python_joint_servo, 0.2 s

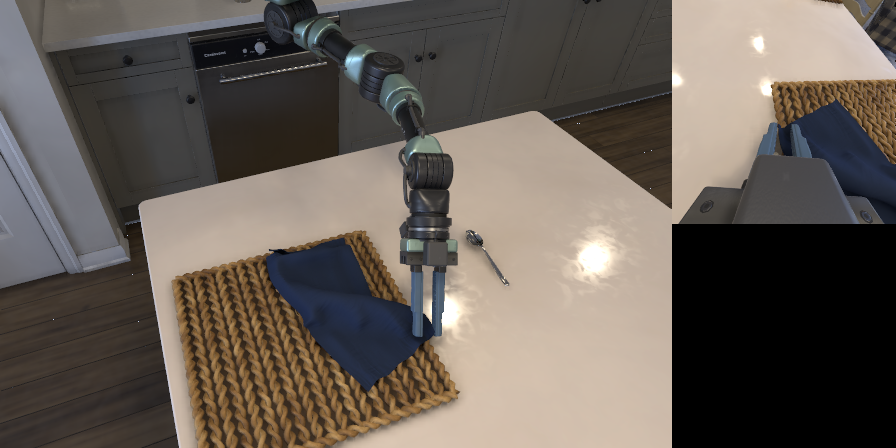R joints -24 84 83 41 -87 -45 -1, 797 -35 31, 64 -28 -71, -28 -95 12, 19. Torso joints 536. Camera 1150 -335 666, -67 28 -69, 38 93 1
arm.servo_j([-0.414, 1.462, 1.457, 0.719, -1.518, -0.793, -0.020])
arm.gripper.move(0.019)
torso.move(0.536)

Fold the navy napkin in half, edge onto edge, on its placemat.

arm.servo_j([-0.418, 1.463, 1.459, 0.729, -1.515, -0.794, -0.028])
